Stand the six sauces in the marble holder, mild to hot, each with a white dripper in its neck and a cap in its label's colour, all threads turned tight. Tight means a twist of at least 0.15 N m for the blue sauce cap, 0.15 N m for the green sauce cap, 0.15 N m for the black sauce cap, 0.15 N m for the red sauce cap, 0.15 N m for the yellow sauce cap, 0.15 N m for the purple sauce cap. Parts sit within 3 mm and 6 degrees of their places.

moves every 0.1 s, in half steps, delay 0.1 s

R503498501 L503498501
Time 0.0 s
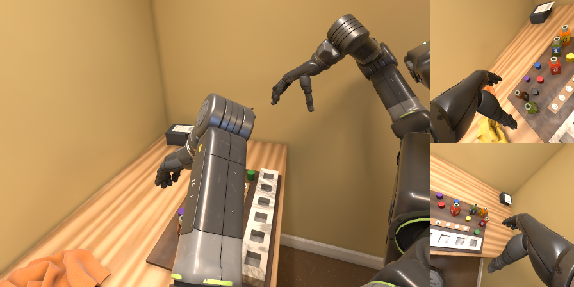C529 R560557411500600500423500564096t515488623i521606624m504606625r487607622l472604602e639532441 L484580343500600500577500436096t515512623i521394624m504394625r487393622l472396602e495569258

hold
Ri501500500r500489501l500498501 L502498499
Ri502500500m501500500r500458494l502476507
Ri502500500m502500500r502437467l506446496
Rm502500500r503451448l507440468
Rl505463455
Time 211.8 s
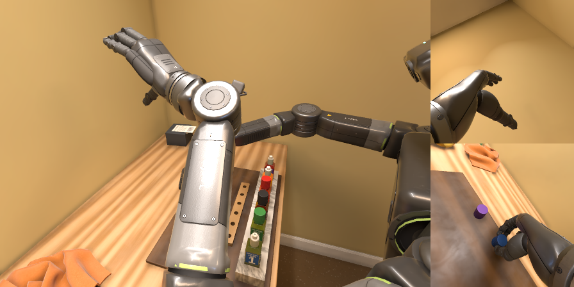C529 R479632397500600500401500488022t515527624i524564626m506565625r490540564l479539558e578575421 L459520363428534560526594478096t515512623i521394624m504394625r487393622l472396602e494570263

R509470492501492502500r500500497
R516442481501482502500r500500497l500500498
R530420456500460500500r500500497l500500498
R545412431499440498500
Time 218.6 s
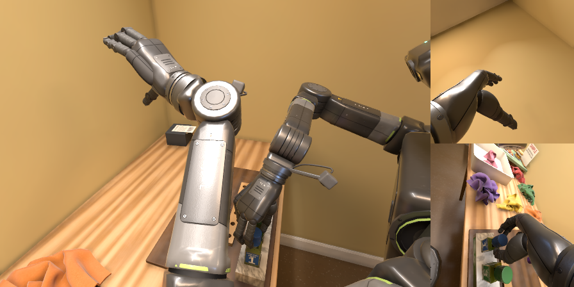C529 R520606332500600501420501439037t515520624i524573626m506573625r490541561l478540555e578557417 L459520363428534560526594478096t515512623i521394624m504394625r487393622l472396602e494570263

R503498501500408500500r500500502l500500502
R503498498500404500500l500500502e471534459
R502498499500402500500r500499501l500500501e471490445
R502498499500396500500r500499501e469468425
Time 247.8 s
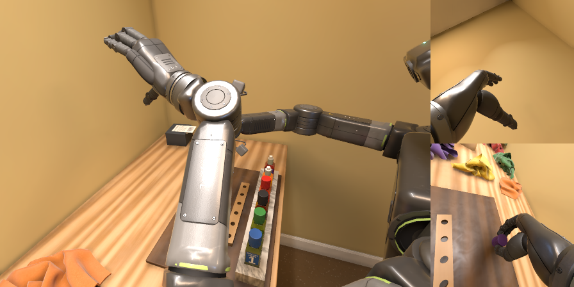C529 R490616385499600501417500444022t515528624i523565625m506566625r491540560l479539554e582576426 L460520363428534560526594478096t515512623i521394624m504394625r487393622l472396602e493570263

R609438553499406498500r499501498e529492529
R610442555499408498500e522488522
R610442555499408498500l500501499
R612444554501406497500r500501499
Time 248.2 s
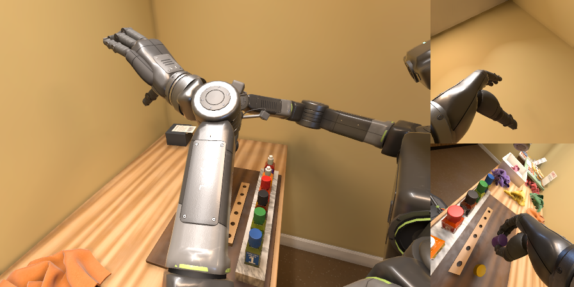C529 R512603396499600501469500405022t515528624i524565625m506566625r490541557l479540552e590574434 L459520363428534560526594478096t515512623i521394624m504394625r487393622l472396602e494571263

R612448554501404497500e512466509
R613452556500404496500e524440513
R608466554501408497500r500502499e540414516
R601486551501414497500e551398511
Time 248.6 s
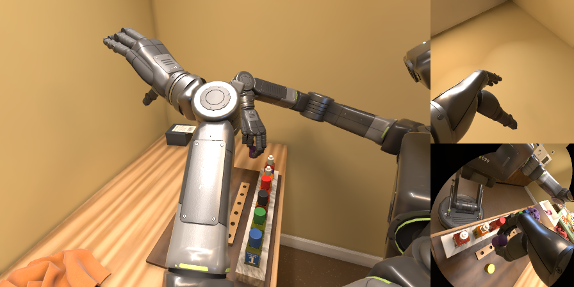C529 R535593407499600500535501406022t515528624i524565625m506566625r490542557l478541551e595567437 L459520363428534560526594478096t515512623i521394624m504394625r487393622l472396602e494571263

R577514538501438497500e541424506
R540540520500470496500e521472504
R513544506
R501526502
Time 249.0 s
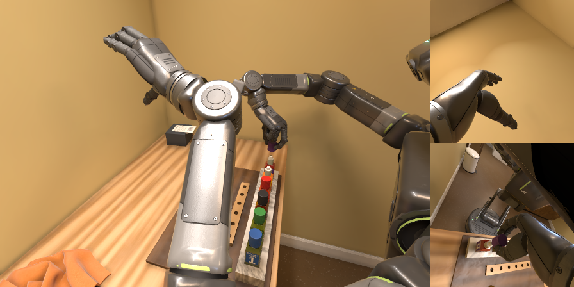C529 R550595415499600500572501431022t515528624i524565625m506566625r490543556l478541551e604552440 L460520363428534560526594478096t515512623i521394624m504394625r487393622l472396602e494570263

R502506499500500500500
hold
hold
hold
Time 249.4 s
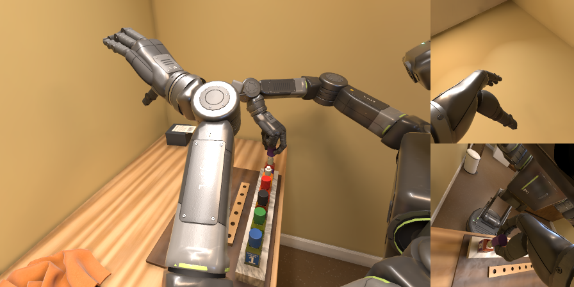C529 R550599415500600500573500431022t515528624i524565625m506566625r490543556l478541551e604554440 L459520363428534560526594478096t515512623i521394624m504394625r487393622l472396602e493571263

hold
hold
hold
R503498501
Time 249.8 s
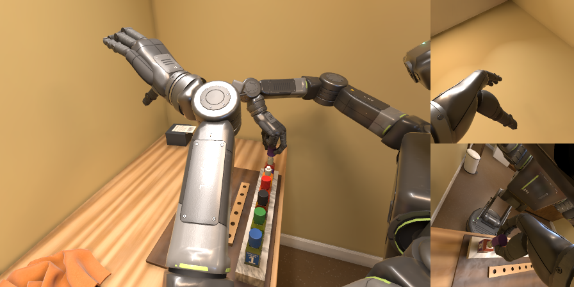C529 R550599415500600500573500431022t515528624i524565625m506566625r490543556l478541551e604554440 L459520363428534560526594478096t515512623i521394624m504394625r487393622l472396602e493571263

hold
R503500501
R503506501501500502500
R503512501
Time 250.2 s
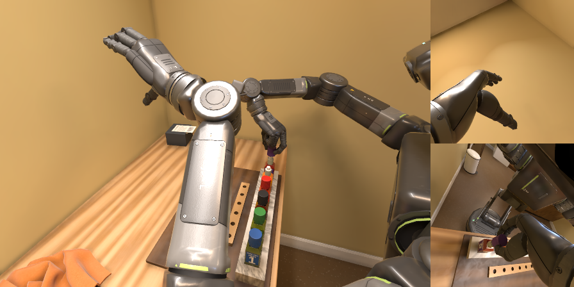C529 R550599415500600500573500431022t515528624i524565625m506566625r490543556l478541551e604554440 L459520363428534560526594478096t515512623i521394624m504394625r487393622l472396602e493571263

R503516501
R504520500
R504520500
R503520501499500503500
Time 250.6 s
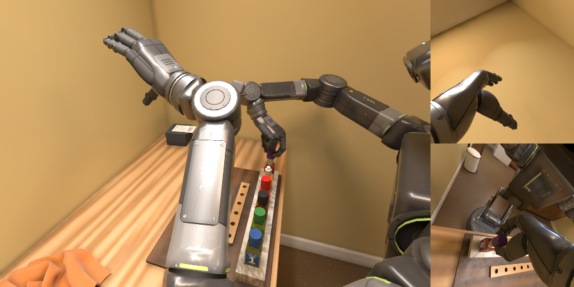C529 R550603415500600500573501431022t515528624i524565625m506566625r490543556l478541551e604556441 L459520363428534560526594478096t515512623i521394624m504394625r487393622l472396602e493571263

R503516501
R503512501
hold
hold
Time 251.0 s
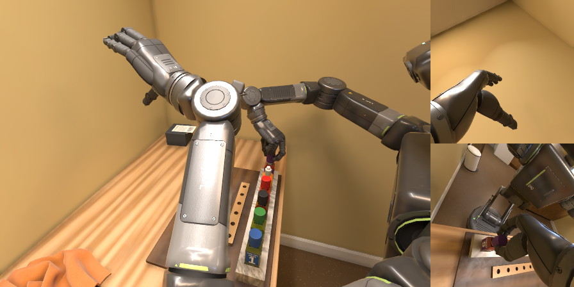C529 R550606415499600500573501431021t515528624i524565625m506565625r490543556l478541551e605558442 L459520363428534560526594478096t515512623i521394624m504394625r487393622l472396602e493571263

hold
R503502501500548500500e530496515
R502502499500596500500t501515496i499494499m500492497
R504502502500622500500t502514496m500493497e591498538
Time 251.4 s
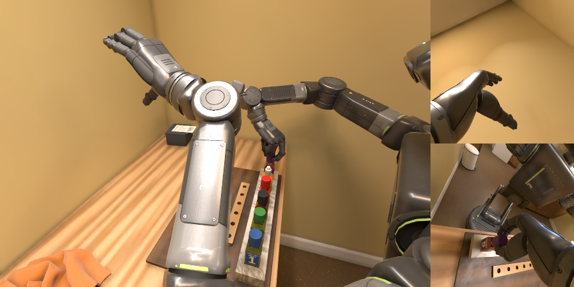C529 R550606415498600500571501429021t515528624i524565625m506565625r490543556l478541551e607558443 L459520363428534560526594478096t515512623i521394624m504394625r487393622l472396602e494571263

R504504500500622500500m500493498
R502502499500624500500t502513497i499495499e604484526
R502502499498622501500
R503502501499618503500t502512497m499493498e595472506
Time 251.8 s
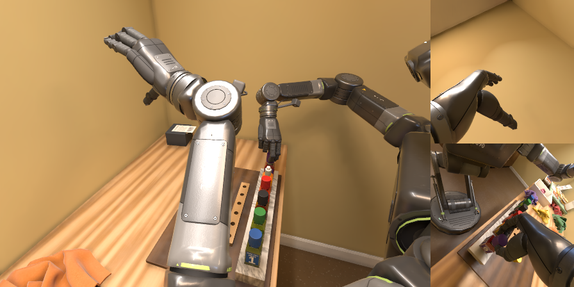C529 R550606415500600502484502401022t515528624i524565625m507566625r490543556l478541551e626556449 L460520363428534560526594478096t515512623i521394624m504394625r487393622l472396602e494571263

R503502501499610503500e576458494
R500502500498598501500m500494498
R500502500498586501500t501512497e533440478
R502502499500580500500e517422466
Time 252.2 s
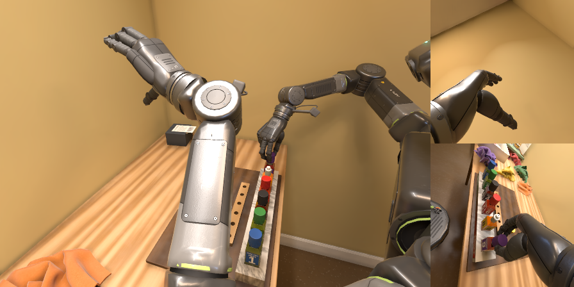C529 R550606415501600501419502442022t515528624i524565625m506566625r490543556l478541551e642548449 L460520363428534560526594478096t515512623i521394624m504394625r487393622l472396602e494571263

R502502499501576502500
R503502501501572502500
R503502501500570500500e484458474
R503504501500570500500e478494495
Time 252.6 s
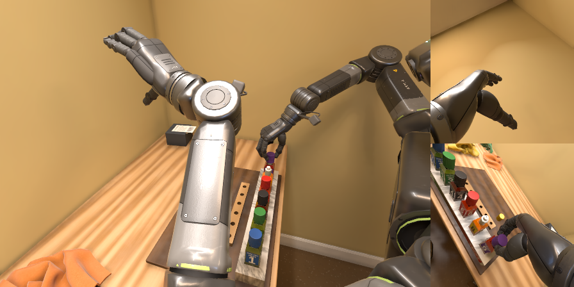C529 R550606414501600501400501492022t515528624i524565625m507566625r490543556l478541551e644532441 L460520363428534560526594478096t515512623i521394624m504394625r487393622l472396602e494570263

R501504502500580500500e462522511
R501502502500594500500e440530513
R501502502500606500500
R501502502500614500500
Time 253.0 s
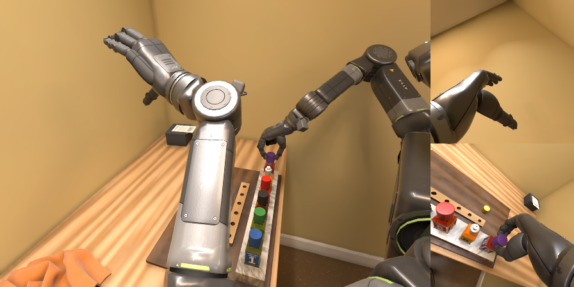C529 R550607414501600500408502539022t515528624i524565625m507566625r490543556l478541551e637534442 L459520363428534560526594478096t515512623i521394624m504394625r487393622l472396602e493571263

R502502499502620499500
R503504501502622499500e390476442
R503504501502624499500
R504502502501624497500e411490442
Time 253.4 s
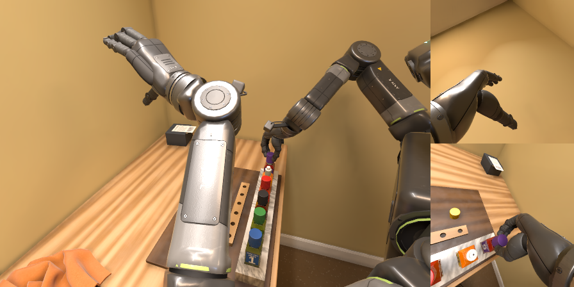C529 R549607415500600498475502597022t514528624i524565625m507566625r490543556l478541551e616529433 L459520363428534560526594478096t515512623i521394624m504394625r487393622l472396602e494571263

R504502502499610498500
R503502501500588500500e451502464
R503502501500556500500t501506498i500498499m500497499
Rt501500500i500499500m500499500
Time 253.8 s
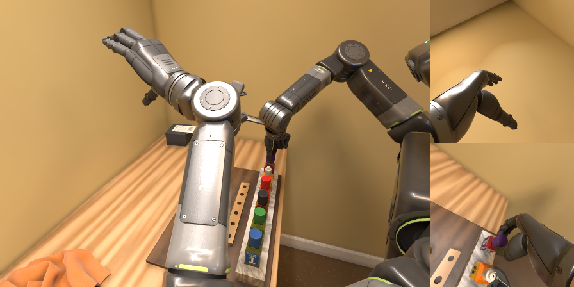C529 R549607415499600498550502587022t514528624i524564625m507566625r490543556l478541551e602528424 L459520363428534560527594478096t515512623i521394624m504394625r487393622l472396602e494571263

R504502500500480500500t500499500i500501500m500501500
R504500500500432500500t501499500i500502500m500502500
R504498500501400502500t500498500i500503500m500502500
R504494500501390502500t500498500i500503500m500503500e567494537
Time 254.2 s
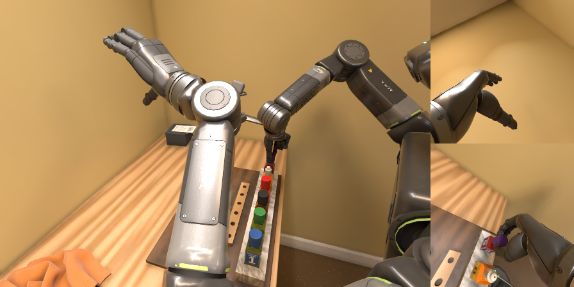C529 R549607415500600498539502592026t515525624i524566625m507567625r490543556l478541551e604528425 L459520363428534560526594478096t515512623i521394624m504394625r487393622l472396602e493571263

R504494500501386502500t500495500i500505500m500505500r500498504l500500502
R503494498501388502500t500496500i500505500r500499503l500499503e588514549
R502496499501388502500t500498500r500498507l500498506
R503496501501388502500r500500504e600542554
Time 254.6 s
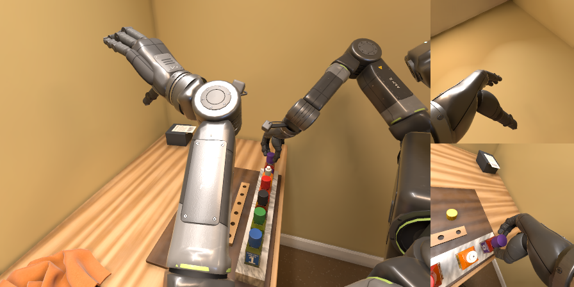C529 R550607415500600499460501592035t515521624i524571625m507572625r490542559l478541553e620528434 L460520363428534560526594478096t515512623i521394624m504394625r487393622l472396602e494571263

R504498502500392500500r500500504l500500503
R504498502500400500500r500500502l501500502
R503498501498408501500r500500502e564546529
R501498502498416501500
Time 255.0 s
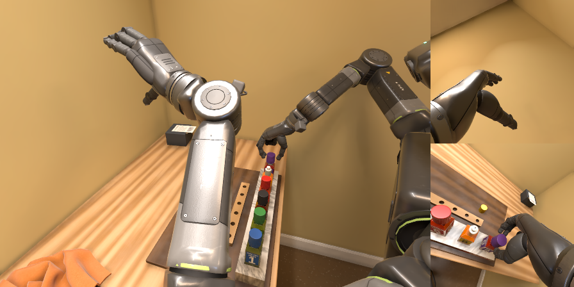C529 R550606414502600500407501538036t514521624i524573625m507573625r490541564l478540558e639538444 L460520363428534560526594478096t515512623i521394624m504394625r487393622l472396602e494571263

R501498502498420501500r500499501l500500501
R501498502498422501500
R501498502498422501500r500499501
R501498502498420501500
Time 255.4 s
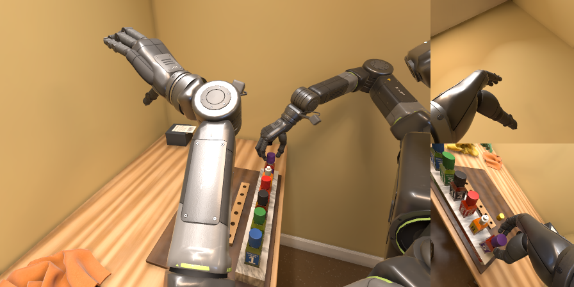C529 R550606415501600500402501480036t514521624i524573625m507573625r490540565l479539559e645547448 L459520363428534560526594478096t515512623i521394624m504394625r487393622l472396602e494571263

R502500499500414500500
R502500499501406502500
R500498500500396500500e432536504
R500498500500390500500
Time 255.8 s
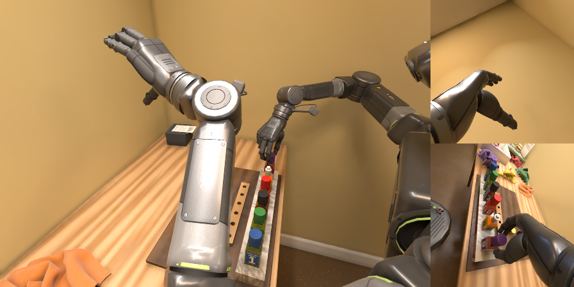C529 R550606415501600501432501427036t514521624i524573625m507573625r490540566l479539559e639557451 L460520363428534560526594478096t515512623i521394624m504394625r487393622l472396602e494571263

R499498498500388500500e402514485
R501500497500386500500
R502498499500386500500
R502500499502386499500e405500462
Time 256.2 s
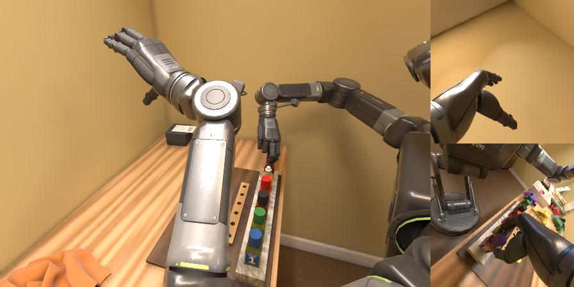C529 R550606415500600500505500400036t514521624i524573625m507573625r490540566l479539559e620561449 L459520363428534560526594478096t515512623i521394624m504394625r487393622l472396602e494570263

R502500499503398501500t501503500i500497500m500496500
R502498499504428500500t501505500i500496500m500495500
R503498501503462498500i500496500m500495500
R504498502502486499500t500504500i500496500m500495500
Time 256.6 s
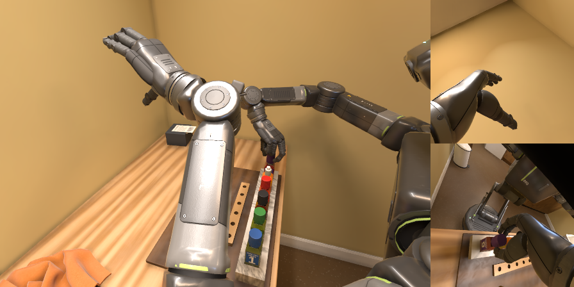C529 R549606414499600499568500427031t515523624i524570625m507570625r490540566l479539559e605562443 L459520363428534560526594478096t515512623i521394624m504394625r487393622l472396602e494570263

Rt500503500i500496500m500495500
Rt500503500i500496500m500499500
Rt500499500i500496500m500501500
Rt500503499i500499500m500497499
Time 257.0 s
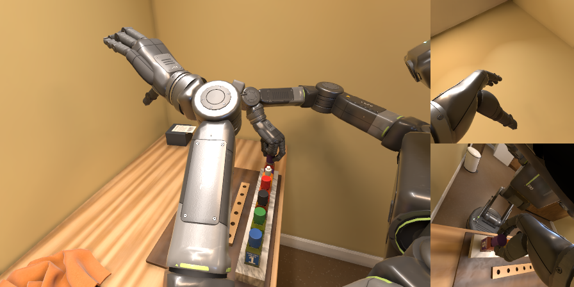C529 R550606415500600500573500431025t515526624i524566625m507566626r490540566l479539559e604562442 L459520363428534560526594478096t515512623i521394624m504394625r487393622l472396602e494570263

Rt500508498i499498499m499494498r500500498l500500498
Rt501510498i499498499r500500497l501500497
R501500502i499497499r500500497
Rr500500497l501501498
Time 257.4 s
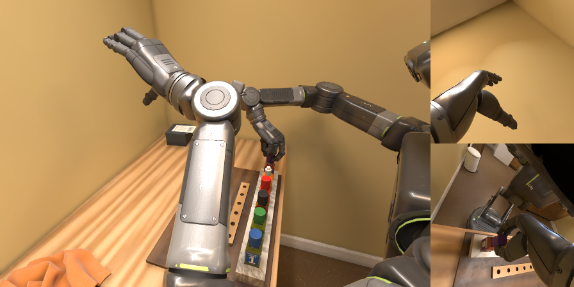C529 R550606415500600500573500431023t515527624i524566625m506565625r490540564l479539558e603562442 L459520363428534560526594478096t515512623i521394624m504394625r487393622l472396602e494571263

Ri500496499r500500497l500500498
Rt500508498r500500497l500500498
Rr500500497l500500498
hold
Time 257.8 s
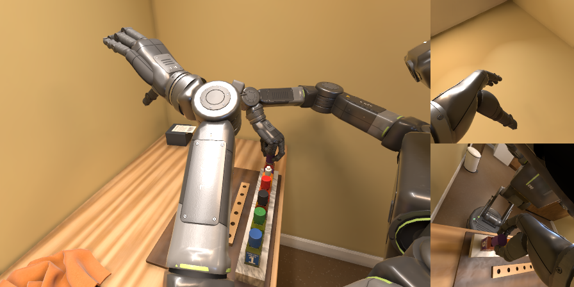C529 R549606415500600500573500431022t515528624i524566625m506565625r490540560l479540555e603562442 L459520363428534560526594478096t515512623i521394624m504394625r487393622l472396602e494571263

R504500500500534500500r500501497l500501498
R504500500501582502500e557496529
R504500502501612502500t501509498i499496499l500501498
R504500502500620500500t501510498m500494498r499501499e597496537
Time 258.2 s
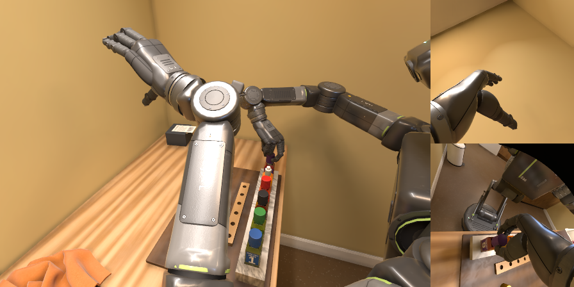C529 R549607415500600501552501414022t514528624i524565625m506565625r491541557l479541552e609562444 L459520363428534560527594478096t515512623i521394624m504394625r487393622l472396602e494570263

R504500502498622501500t502511497i499495499m500493498l500501499
R504500502498622501500r499502499e608488524
R503500501498618501500t502511497
R503500501499612503500e588466503
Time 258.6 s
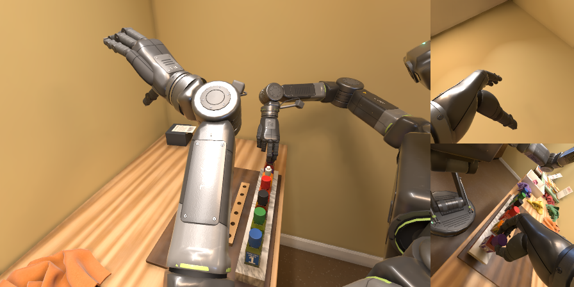C529 R550607415501600501469501405022t515528624i524566625m506565625r490542556l478542551e629560451 L459520363428534560526594478096t515512623i521394624m504394625r487393622l472396602e493571263

R502500499499602503500
R502500499501592502500e548448487
R502500499500582500500e529442482
R502498499500578500500
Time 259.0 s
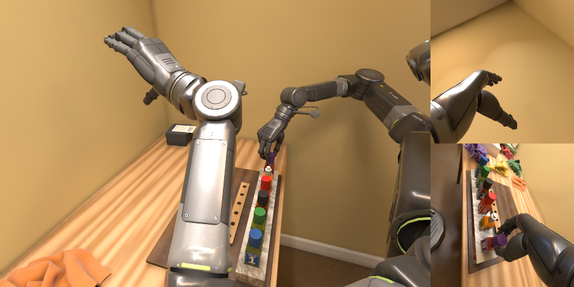C529 R550607415501600500417501444022t515528624i524566625m506565625r490543556l478542551e643552450 L460520363428534560526594478096t515512623i521394624m504394625r487393622l472396602e494571263

R503500498500578500500
R503500498500578500500t501510498m500494498e488470488
R502500499500580500500t501511498e473502502
R500500500500590500500e452512506
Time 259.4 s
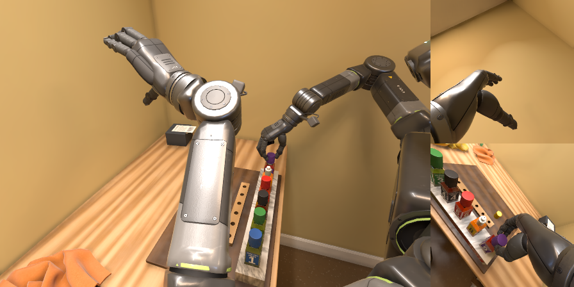C529 R550607415501600500400501504022t515528624i524565625m506565625r490543556l478542551e644542446 L460520363428534560526594478096t515512623i521394624m504394625r487393622l472396602e494571263

R502500499500600500500t501512497
R502500499500610500500
R502500499502616499500e390454454
R500500500502622499500
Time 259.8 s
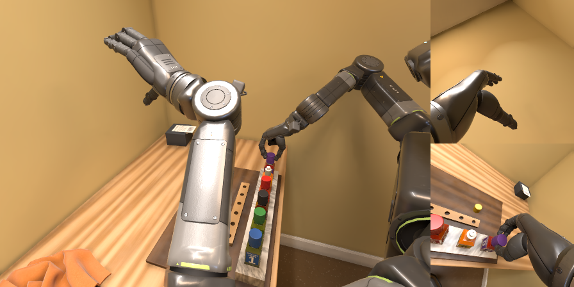C529 R550607415500600499426501567022t515528624i524565625m506565625r490543556l478542551e631541444 L459520363428534560526594478096t515512623i521394624m504394625r487393622l472396602e494571263

R502500499502622499500e389472441
R502502499499622498500
R503502501499622498500e416480439
R503502498501604497500e438472439
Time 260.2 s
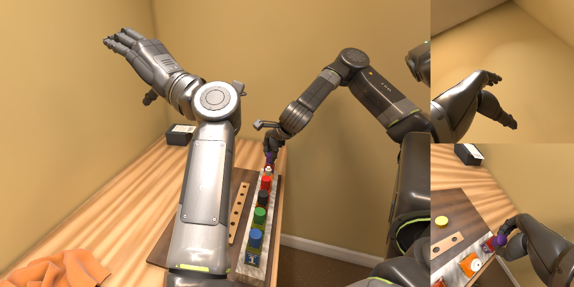C529 R550607415499600499492501600022t514528624i524565625m506565625r490543556l478542551e610535434 L459520363428534560526594478096t515512623i521394624m504394625r487393622l472396602e494571263

R503500498501578497500t502510498m500495498e457474449
R502500499499546498500t501504499i500498499m500498499
R503500501497514499500t500499500i500501500m500501500
R504500500497466499500t500499500i500501500
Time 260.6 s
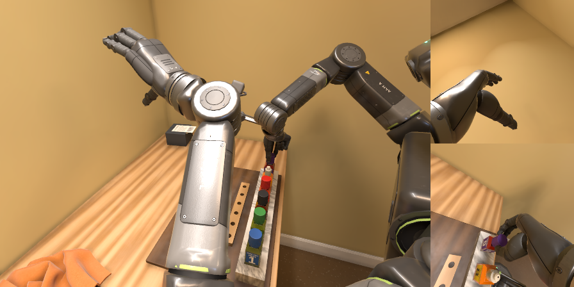C529 R549607415500600500557500582022t514527624i524565625m506565625r490543556l478542551e600530424 L459520363428534560526594478096t515512623i521394624m504394625r487393622l472396602e494570263

R504500500500420500500t500498500i500502500m500502500e539488518
R503498498500394500500t500498500i500503500m500502500
R503496498500388500500t500496500i500505500m500505500e571496541
R503496501498386501500i500505500m500506500r500498503l500499501
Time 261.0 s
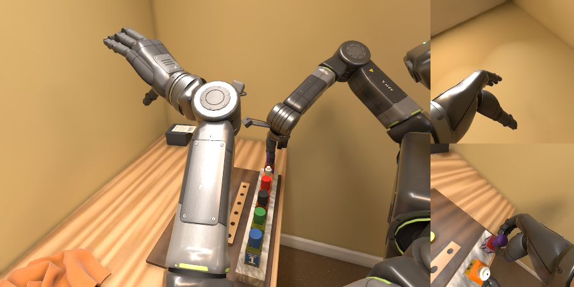C529 R550607415500600500515500599027t514525624i524567625m506567625r490543556l478542551e607529428 L459520363428534560526594478096t515512623i521394624m504394625r487393622l472396602e493571263

R503498501498388501500t501497500m500504500r500498506l501498505e593518554
R503498501500388500500r500499504l500499504
R503496501501388502500r500500502l501499505
R503498501498394501500r500500502l501499504e595550545
